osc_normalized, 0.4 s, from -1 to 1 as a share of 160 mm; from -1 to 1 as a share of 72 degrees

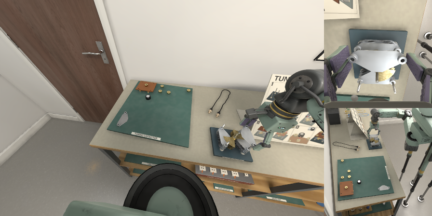R 498 -312 99, 0 0 -100, -100 0 0, 96. Base. Camera 234 12 495, 67 10 -74, 15 -99 0

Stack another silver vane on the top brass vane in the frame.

[0.000, 0.000, -0.013, 0.000, 0.000, 0.000, -0.46, 0.000, 0.000, 0.000]
